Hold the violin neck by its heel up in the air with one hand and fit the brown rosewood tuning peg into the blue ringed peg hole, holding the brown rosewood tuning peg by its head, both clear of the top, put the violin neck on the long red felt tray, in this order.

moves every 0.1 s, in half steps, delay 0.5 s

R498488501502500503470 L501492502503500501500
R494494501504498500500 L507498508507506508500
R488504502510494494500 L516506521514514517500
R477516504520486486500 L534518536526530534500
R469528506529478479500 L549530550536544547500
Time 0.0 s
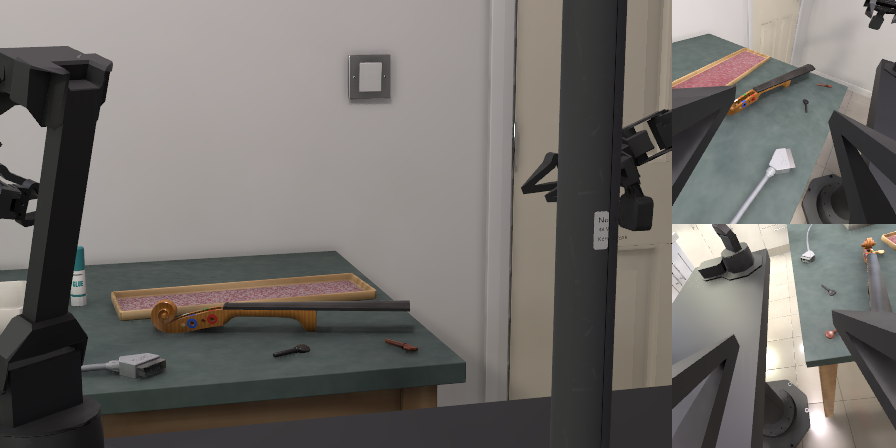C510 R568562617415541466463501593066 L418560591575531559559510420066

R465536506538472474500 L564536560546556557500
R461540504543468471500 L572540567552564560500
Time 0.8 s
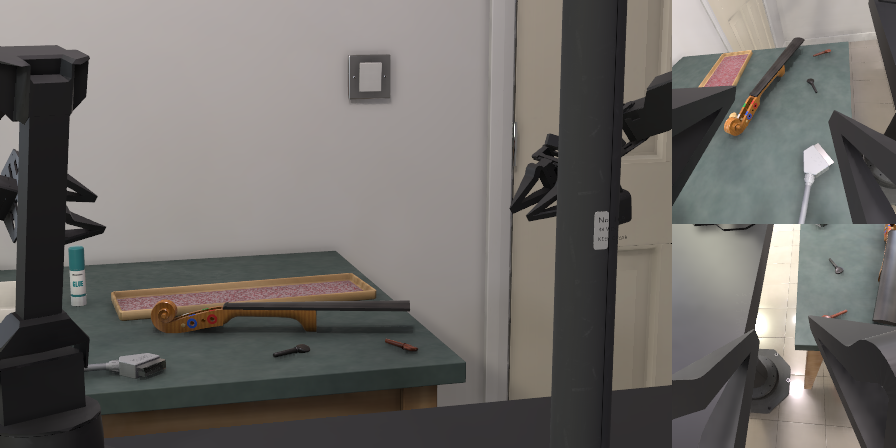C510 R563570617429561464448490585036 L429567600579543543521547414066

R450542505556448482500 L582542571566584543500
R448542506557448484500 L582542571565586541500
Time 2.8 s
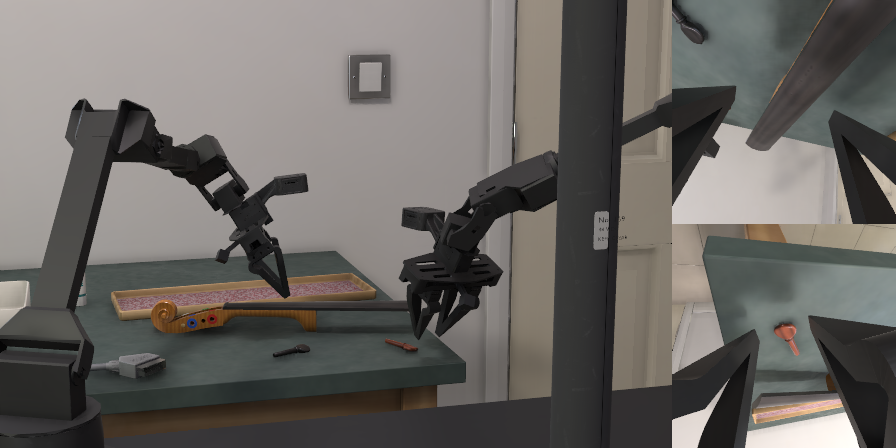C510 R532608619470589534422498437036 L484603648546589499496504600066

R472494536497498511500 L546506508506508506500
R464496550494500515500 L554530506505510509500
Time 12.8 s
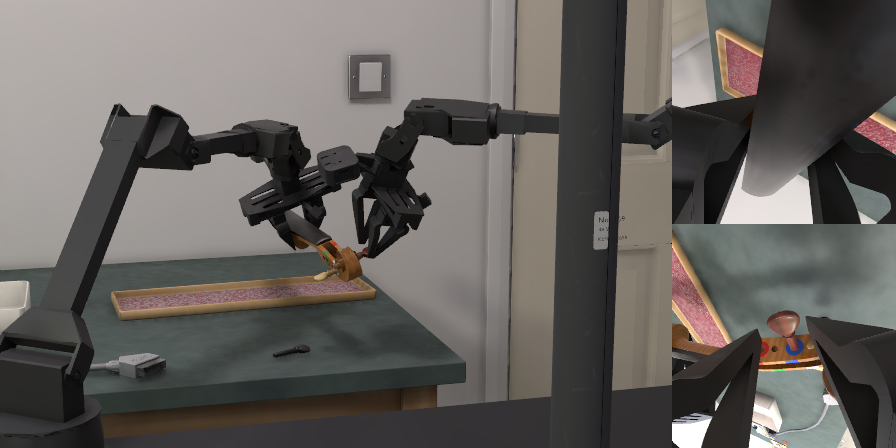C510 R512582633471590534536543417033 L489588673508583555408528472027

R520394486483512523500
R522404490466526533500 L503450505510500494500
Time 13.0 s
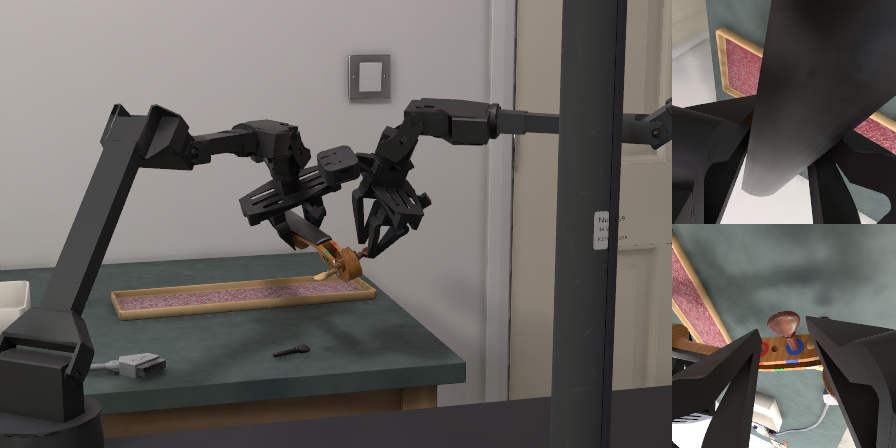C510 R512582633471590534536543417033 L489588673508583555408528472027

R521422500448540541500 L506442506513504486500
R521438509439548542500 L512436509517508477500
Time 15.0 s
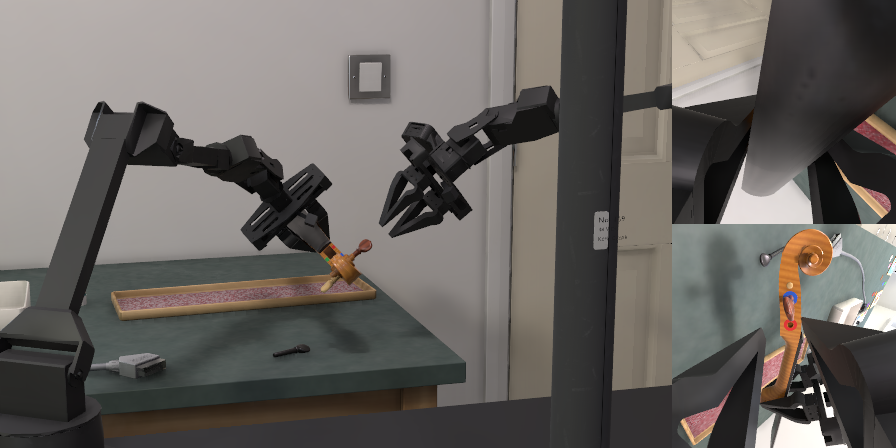C510 R518577636429569485449436442027 L497590677545568558422561489027

R473492492505492509500
R461502488505488509500
R457508485504486507500
R457508485504488507500
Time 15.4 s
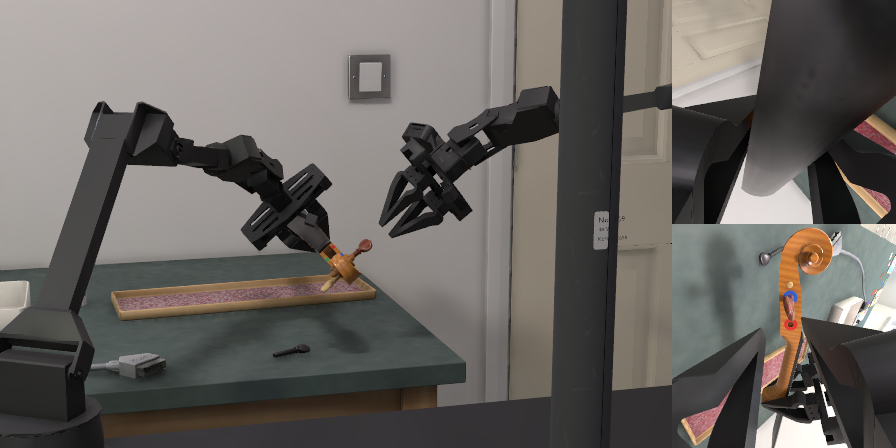C510 R518577636429569486449435443027 L497590677545568558422561489027

R463506487504488507500
R471498489
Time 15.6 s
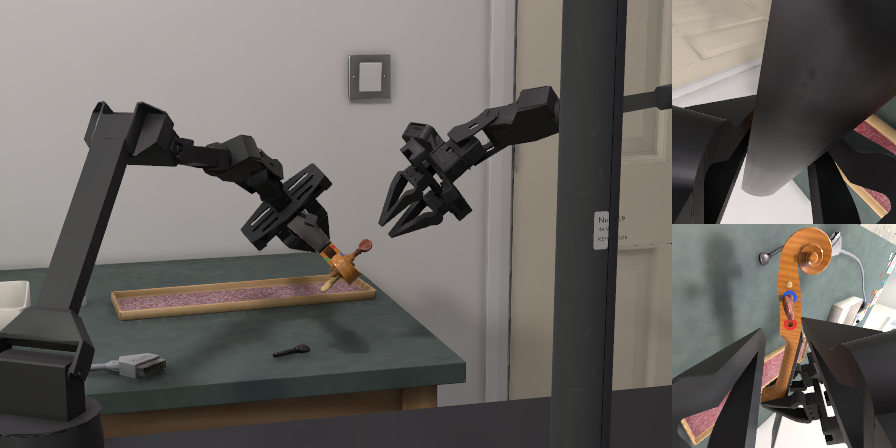C510 R518577636429568485450435442027 L497590677545568558422561489027

hold
hold
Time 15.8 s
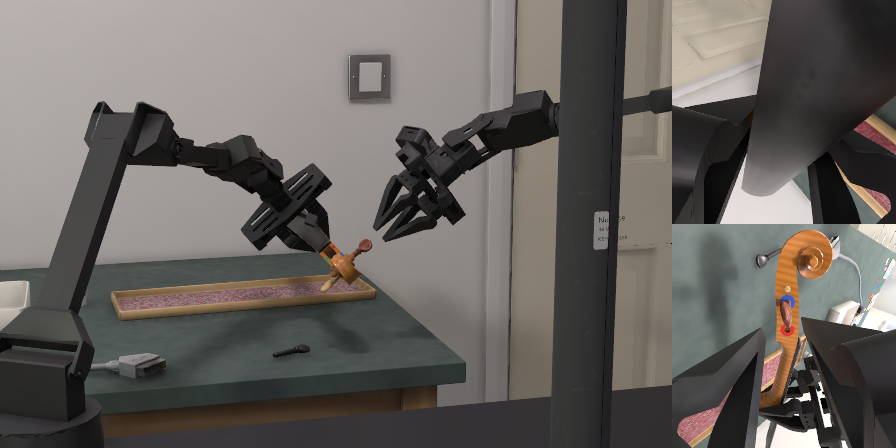C510 R515578635428568484453435440027 L497590677545568558422561489027

hold
R493480499500498504473
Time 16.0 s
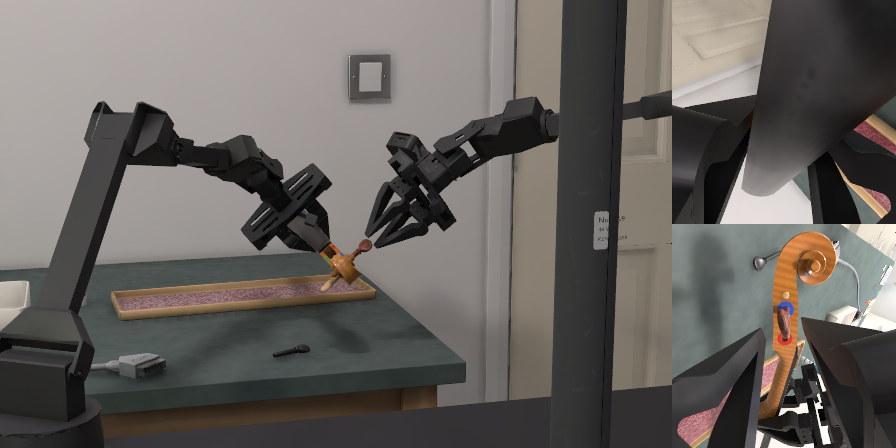C510 R512580634428567482455435438027 L497590677545568558422561489027

hold
hold
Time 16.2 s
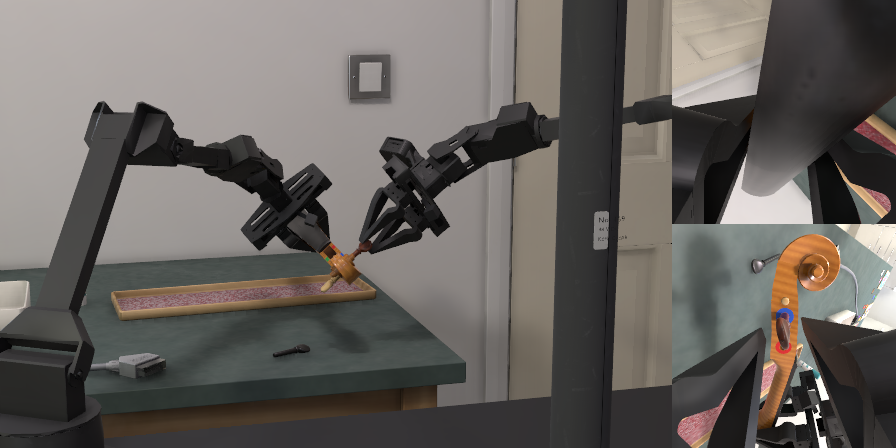C510 R511582633429567481457436437027 L497590677545568558422561489027

hold
R495482498 L504446502
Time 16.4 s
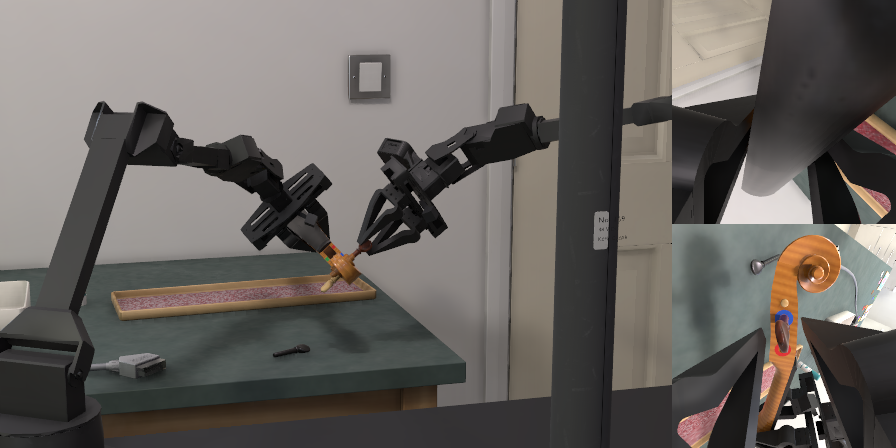C510 R510582633429567480457436437027 L497590677545568558422561489027

R495488496502500503500 L508430502505490488500
R496494493501500502500 L513412502502482483500
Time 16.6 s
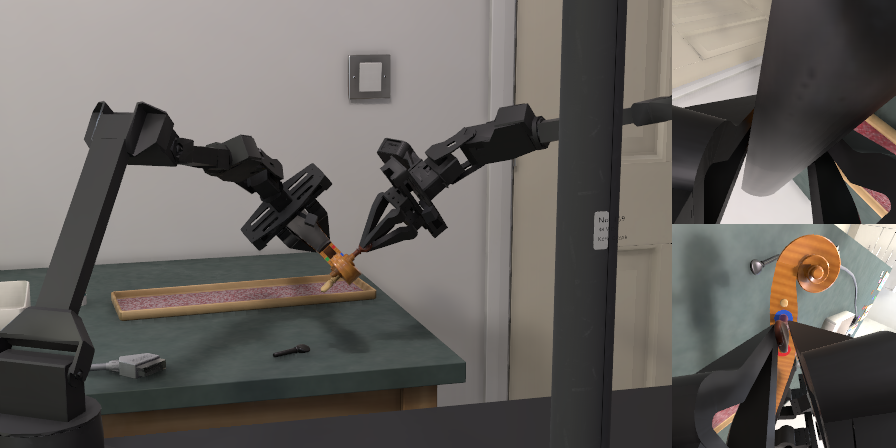C510 R510582633429567480457435437005 L497590677545568558422561489027

R496500489 L519402501496474477500
R494504485495504498500 L524400498495472475500
R493502483470526492500 L523406496499478478500
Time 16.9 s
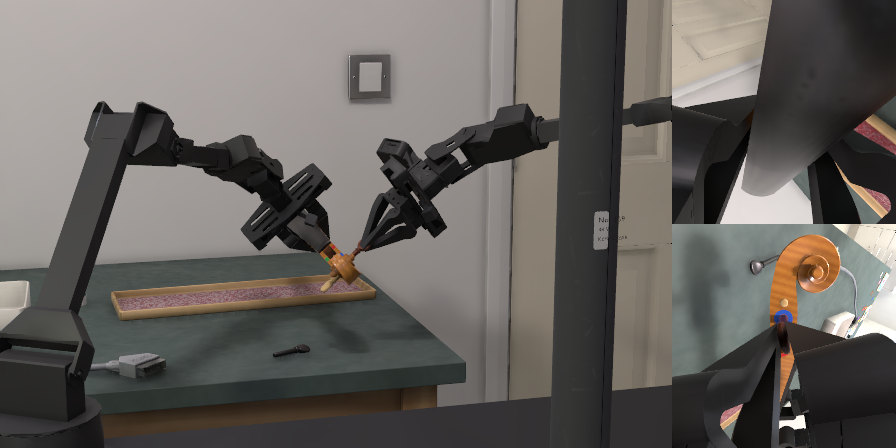C510 R510582633429567480457435437005 L497590677545568558422561489027

R492500482440554483500
R492500482416574478500 L529414495502486476500
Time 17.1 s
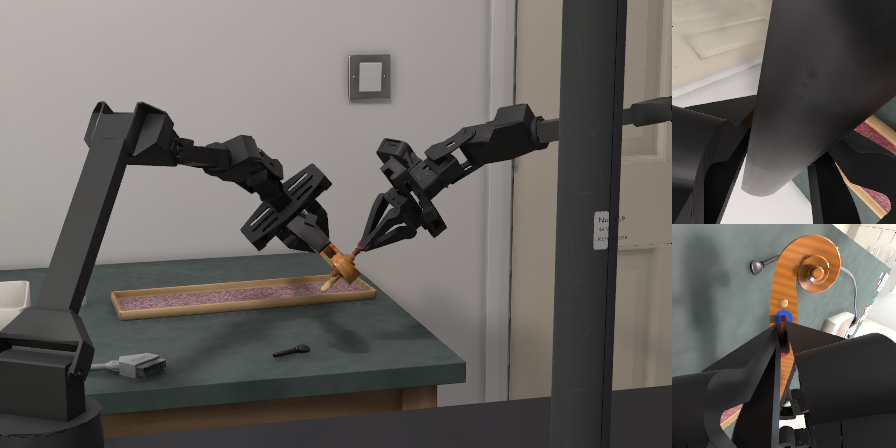C510 R510582633429567480457435437005 L496590677544568558422562487027

R491500480407584477500
R491500480404586476500
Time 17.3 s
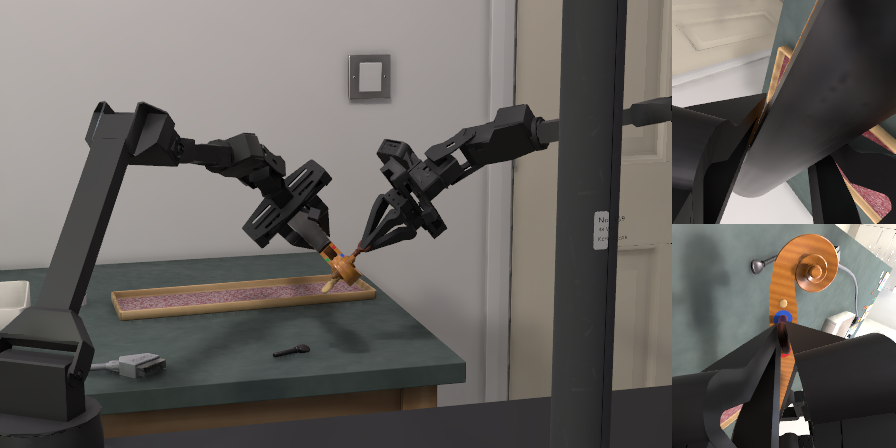C510 R510583633429567480457436437005 L496588677542569559425563481027

R489500481403588475500 L529418495
R489500481403588475500
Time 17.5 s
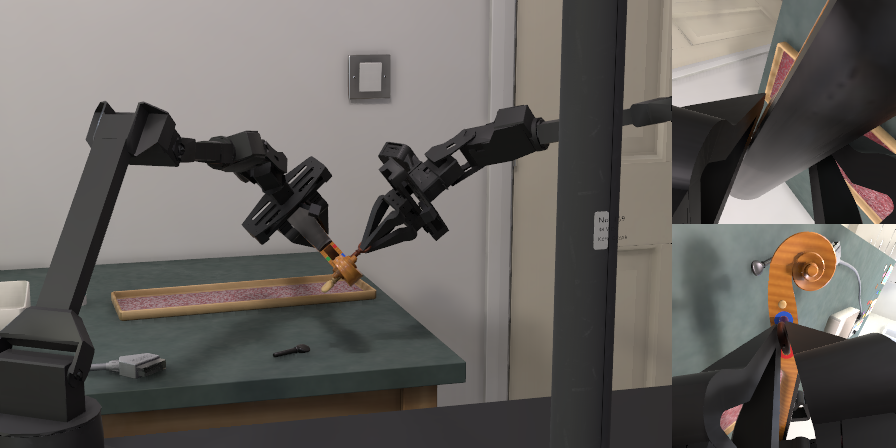C510 R510583633429567481451432446005 L496588677540570559425562477028

R489500481413578476500
R489500481466530492500
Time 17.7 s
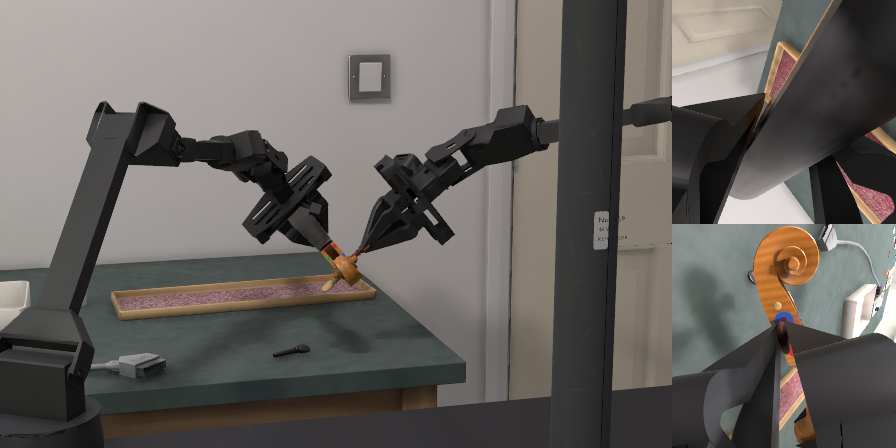C510 R510583633429567481437426476005 L496587677540570559426563476029

R489502481526472509500
R489502481574428520500
